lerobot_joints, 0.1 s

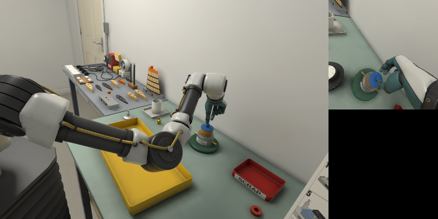R joints 34 56 81 48 -79 6, 515 -598 139, 0 0 -100, 97 -25 0, 24, tips 15 28 124, 24 67 126, 6 67 125, -10 40 66, -21 39 59. Torso joints 319. Base. Camera -242 -536 552, 87 16 -47, 22 -97 8
{"j1.pos": 34.4, "j2.pos": 56.3, "j3.pos": 81.0, "j4.pos": 48.3, "j5.pos": -78.9, "j6.pos": 5.8, "grip.pos": 25, "thumb_x.pos": 15.0, "thumb_y.pos": 27.6, "thumb_z.pos": 123.8, "index_x.pos": 23.6, "index_y.pos": 66.9, "index_z.pos": 125.7, "middle_x.pos": 6.3, "middle_y.pos": 67.1, "middle_z.pos": 125.4, "ring_x.pos": -9.9, "ring_y.pos": 40.1, "ring_z.pos": 66.1, "little_x.pos": -21.3, "little_y.pos": 39.3, "little_z.pos": 59.4, "t1.pos": 319.2, "forward.pos": 0.0, "left.pos": 0.0, "turn_left.pos": 0.0}

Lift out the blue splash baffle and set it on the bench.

{"j1.pos": 32.4, "j2.pos": 56.6, "j3.pos": 81.1, "j4.pos": 48.7, "j5.pos": -77.1, "j6.pos": 6.1, "grip.pos": 26, "thumb_x.pos": 14.9, "thumb_y.pos": 26.9, "thumb_z.pos": 123.9, "index_x.pos": 23.5, "index_y.pos": 67.1, "index_z.pos": 125.1, "middle_x.pos": 6.2, "middle_y.pos": 67.7, "middle_z.pos": 125.0, "ring_x.pos": -9.9, "ring_y.pos": 40.1, "ring_z.pos": 66.2, "little_x.pos": -21.0, "little_y.pos": 39.4, "little_z.pos": 59.6, "t1.pos": 319.2, "forward.pos": 0.0, "left.pos": 0.1, "turn_left.pos": 0.0}
